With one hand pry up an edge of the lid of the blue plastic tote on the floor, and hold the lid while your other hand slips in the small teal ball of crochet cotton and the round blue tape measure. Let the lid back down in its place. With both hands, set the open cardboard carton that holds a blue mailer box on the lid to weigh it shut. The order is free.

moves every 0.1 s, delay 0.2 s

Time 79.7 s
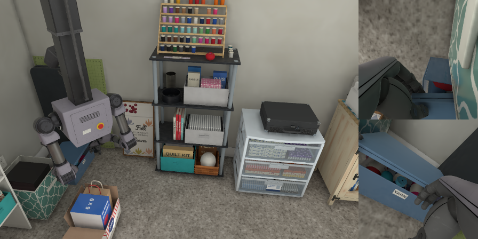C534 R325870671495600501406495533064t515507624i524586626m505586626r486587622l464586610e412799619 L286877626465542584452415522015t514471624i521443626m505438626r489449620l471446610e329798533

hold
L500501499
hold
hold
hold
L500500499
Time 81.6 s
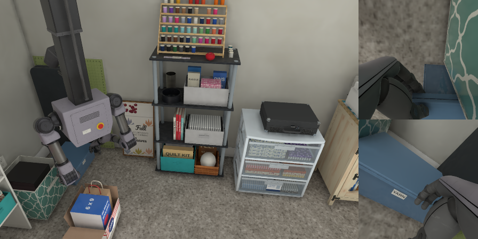C534 R325870671495600501406495533064t515507624i524586626m505586626r486587622l464586610e412799619 L288884622460534585465409520015t515471624i521443626m505439625r489449619l471446610e333797532

L499506500
L498508501
L498510501
L498510501
L499510501
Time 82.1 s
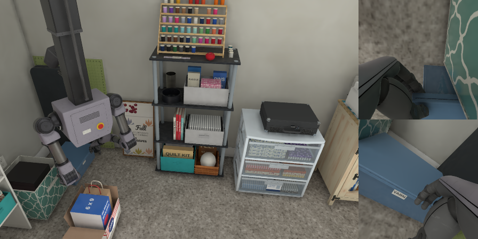C534 R325871670495600501406495533064t515507624i524586626m505586626r486587622l464586610e412799619 L288887622460534585466408520015t514471624i521443626m505439625r489449619l471446610e332797534

hold
L501503500
hold
hold
R499497501504494499500t500502500i500499500m500498500r500498500l500499500 L501501500500500499500t504475492i499516494m500510496
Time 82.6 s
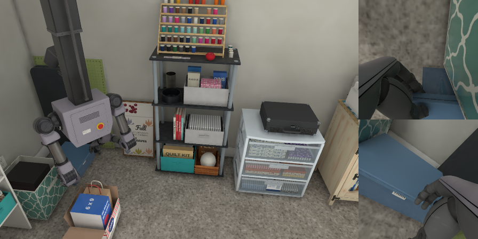C534 R325871670495600501406495533064t515507624i524586626m505586626r486587622l464586610e412799619 L288890622460533585467408520016t514471624i521443626m505438625r489449619l471446610e331798536

R499494502509488498500t500505500i500496500m500494500r500495500l501496500 Lt501491498i500506498m500503499
R498491502513484497500t500509500i499493500m500491500r501492500l502493500 L501502499t500501500i500499500m500499500r500499500
R498489502516480496500t500511500i499490500m500489500r501490500l502491500 Ll500499500
R498488502517479496500t500509500i500496500m500494500r500495500l502492500 L501501499i500499500r500498500l500498500
R498489503517479496500t500503500i500495500m500496500r500495500l501497500 L502500498t500499500i500499500m500499500r500498500
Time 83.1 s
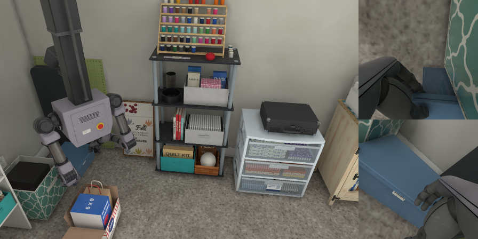C534 R324868671497599513402495518055t515511624i524582626m505581626r486582622l465582610e412799618 L288890622460533585466408519018t514473624i521442627m505438626r489449619l471446610e331798536

R498490503517479495500t500502500i500497500r500497500l500498500 L505500493t500501500i500497500m500497500r500497500l499496500
R498489503518478495500t500503499i500495499m500497499 L508501488t501504499i501493499m500494499r499490501l499495500
R498489502517479496500t500501500i500498500m500499500l500501500 L510500484t502506499i501488499m500491500r499490501l498491500
R498489502517479496500t500501500l500499500 L512498481500501500500t502498499i500496499m500499500r499493502l499495500
R498490502518479496500m500501500 L513495482501503501500t501499500i500497499m500498500r499493501l498491500
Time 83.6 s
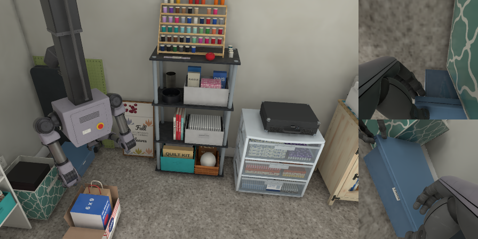C534 R323862674495592540402502481040t515519624i523574626m505574626r487574622l466575610e411799616 L289890620460533585466408520023t513476625i522440626m505435626r489446619l470443610e332797534

R498490503518480496500 L512490485502505501500t500501501i500497500m500497500r499491501l498490500
R497490504518480496500 L511482489503508501500t500504501i501494500m500493500r499490500l498490500
R497490504518480495500 L509474492504512502500t500502500m500496500
R497491504518480495500 L507467496506515503500m500499500r500497500
R497491503518480496500 L506465499507517503500m500501500
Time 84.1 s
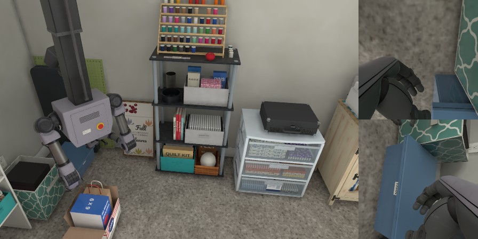C534 R321855676479573565419524447038t515520624i523573626m505574625r487574622l466574610e412799614 L297886611466531589468407520036t515479624i523430625m505427625r487429621l467429610e338793526

R497491504519480496500 L506463501507517504500
R497491504520480495500 L505462503507516506500
R498492504519481495500 L503462505508515507500
R498492504519481495500 L502462506508515507500
R497492505520480495500 L500462508509515508500
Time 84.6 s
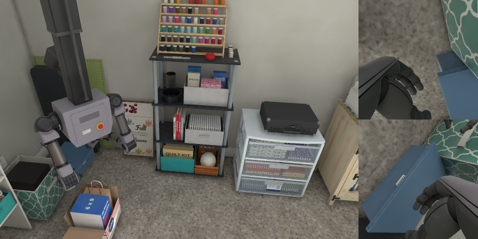C534 R319850679457551575445551434038t515520624i523573626m505574625r487574622l466574610e413799613 L301867610492520598481404518037t515479624i523427625m505426625r487426621l466426610e341788515

R497492505520480495500 L497463509509514509500
R498492505520481495500 L495464511509513510500
R498492506520481495500 L493465513510512512500
R498493506520482495500 L489465515510511513500
R498493506520482495500 L486467517509510514500
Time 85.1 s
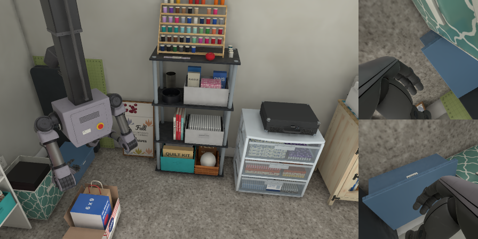C534 R317845681437531571471575441038t515520624i523573626m505574625r487574622l466574610e415798614 L302848614514507599497400507037t515479624i523427625m505426625r487426621l466426610e339786509

R498492506520481494500 L483469518509509515500
R497491506520482494500 L480472519509508515500
R498490506521482494500 L477474521508508516500
R498490506521482495500 L475477522507506516500
R498490506521482495500 L474479522506505517500
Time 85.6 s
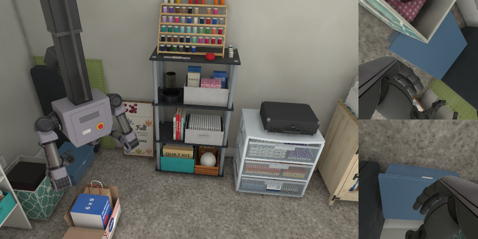C534 R315840683415514551498596471038t515520624i523573626m505574625r487574622l466574610e417798617 L295829623534496594525404487037t515479624i523427625m505426625r487426621l466426610e331789510

R498490506520483494500 L473482522505505517500
R498490505521483494500 L471484523504504517500
R497489505521483494500 L469486523503504517500
R497488505520483494500 L469487522501504518500
R498488505520483494500 L469489521499504518500
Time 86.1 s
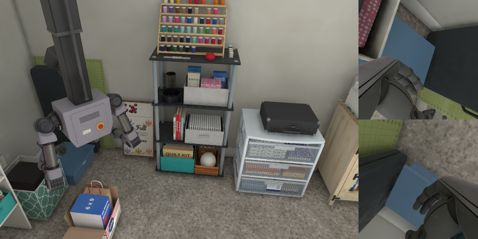C534 R313834685404509527511599507038t515520624i523573626m505574625r487574622l466574610e419797621 L282819634544499590549417474037t515479624i523427625m505426625r487426621l466426610e317796518

R498488505521483493500 L468491520498504519500
R498488505521483493500 L469493517496505518500
R498489504521483494500 L470496514493505517500
R498488503521484494500 L470498510492505517500
R499488503521484493500 L471501506490505517500
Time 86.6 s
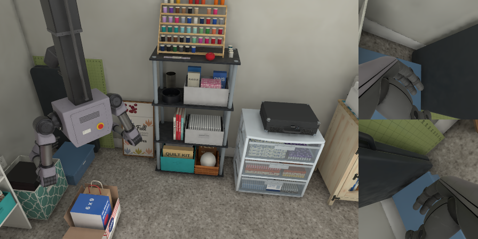C534 R312828687401515500514586548038t515520624i523573626m505574625r487574622l466574610e421797627 L265813645550515585572437469037t515479624i523427625m505426625r487426621l466426610e300799529

R499488503521484493500 L473503503489504516500
R500488503521484493500 L476504500489503513500
R500488503520485494500 L479505497489503511500
R500491502515488495500 L484504496490502508500
R500494501511491496500 L488503497493501506500
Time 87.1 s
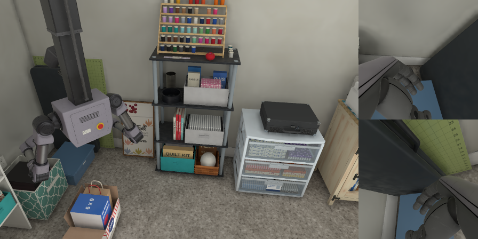C534 R311822688409534478501556583038t515520624i523573626m505574625r487574622l466574610e423796633 L248815648548547574586457472037t515479624i523427625m505426625r487426621l466426610e286797535

R500497500 L494502498496501503500
R500499500502499500500
hold
hold
hold
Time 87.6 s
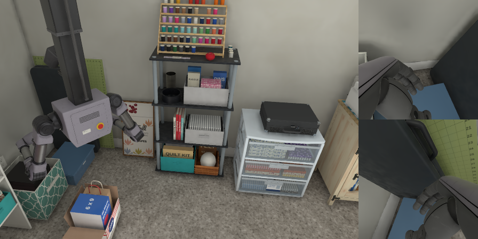C534 R312819688414543473492541591038t515520624i523573626m505574625r487574622l466574610e424795636 L243817647545559567589462474037t515479624i523427625m505426625r487426621l466426610e282796537

hold
R499500499 L500500501
L501500501
R500499499
hold
R500500500
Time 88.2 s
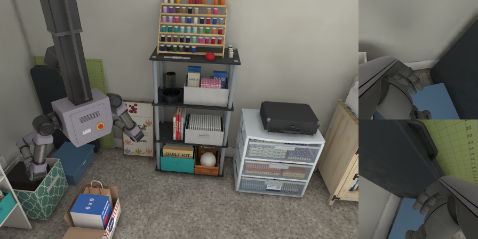C534 R311820688414543473492541591038t515520624i523573626m505574625r487574622l466574610e424795635 L243817647545559567589462474037t515479624i523427625m505426625r487426621l466426610e282796538

hold
B498500500
B494501500
B488503500
B481505500
B474506500
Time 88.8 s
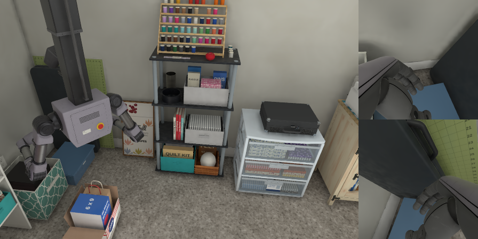C534 R311819688414543473492541591038t515520624i523573626m505574625r487574622l466574610e424795634 L243817647545559567589462474037t515479624i523427625m505426625r487426621l466426610e283796537

B467507500
B461509501
B456510501
B451511500
B447512500
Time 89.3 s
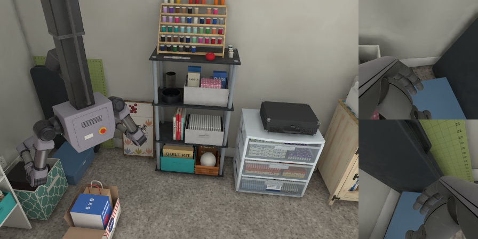C534 R319819674414543473492541591038t515520624i523573626m505574625r487574622l466574610e432795621 L251817633545559567589462474037t515479624i523427625m505426625r487426621l466426610e290796523

B441513500
B439514501
B434515501
B434515500
B432516500
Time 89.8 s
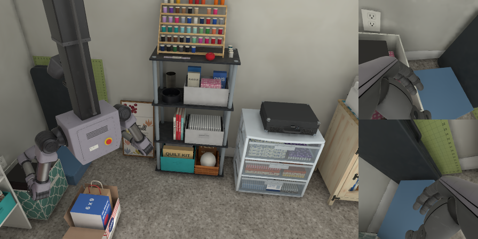C534 R332819651414543473492541591038t515520624i523573626m505574625r487574622l466574610e447795595 L264817610545559567589462474037t515479624i523427625m505426625r487426621l466426610e305796497

B430516501
B428516501
B428516500
B428517500
L500500500 B429516501
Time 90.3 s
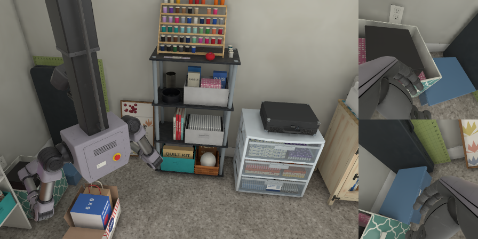C534 R352819614414543473492541591038t515520624i523573626m505574625r487574622l466574610e465795562 L284817573545559567589462474037t515479624i523427625m505426625r487426621l466426610e324796463

B433515501
B435515500
B438515500
B442513501
B445512501
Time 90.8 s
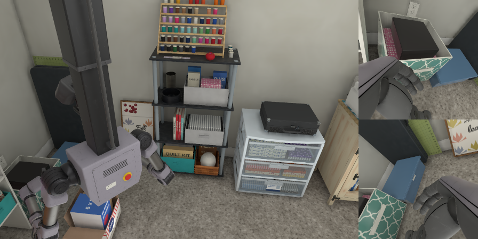C534 R372819580414543472491541591038t515520624i523573626m505574625r487574622l466574610e484795528 L304817538545559567589462474037t515479624i523427625m505426625r487426621l466426610e343796430

B449512500
B455510500
B460509500
B466508500
B473506500
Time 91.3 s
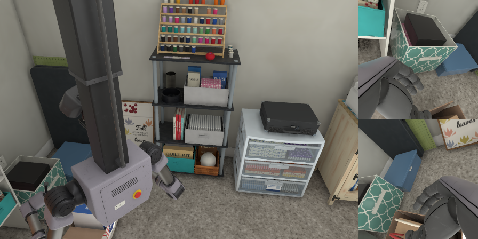C534 R385820556414543472491541591038t515520624i523573626m505574625r487574622l466574610e499795503 L317817514545559567589462474037t515479624i523427625m505426625r487426621l466426610e357796404

B478505500
B485504500
B492502500
hold
hold
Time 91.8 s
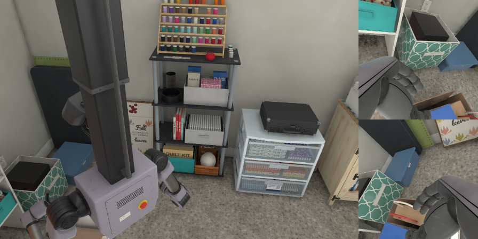C534 R393820541414543472491541591038t515520624i523573626m505574625r487574622l466574610e506795490 L325817500545559567589462474037t515479624i523427625m505426625r487426621l466426610e364796391

hold
hold
hold
hold
hold
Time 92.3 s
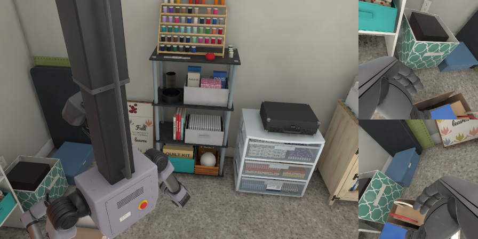C534 R393819542414543472491541591038t515520624i523573626m505574625r487574622l466574610e506795490 L325817500544559568589462474037t515479624i523427625m505426625r487426621l466426610e365796391

hold
R501508511503496496500t500501500i500499500m500499500r500499500 L497511501498503502500i500501500m500501500r500501500
R503517521505491492500l500499500 L493523501495506505500t500498500i500502500l500501500
R503523531507488489500 L491532502493508507500t500493499i500504499m500502499
R503526536509486487500 L489536504492510507500t499500500i500501500m500501500
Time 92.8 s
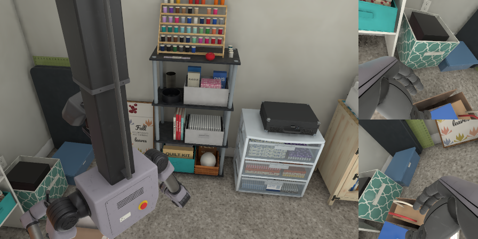C534 R394821543416546471490540591038t515520624i523573626m505574625r487574622l466574610e506795491 L325819500545560566589463473037t515479624i523427625m505427625r487427621l466426610e365797391

R504527537510486486500 L489539504491510508500i500499500
R503529535509486487500 L489540503492510508500t500503501
R499532525507488489500 L496538504494507506500
R493533515506492492500 L502535507496504504500
R491529504504496495500 L505527508498502502500
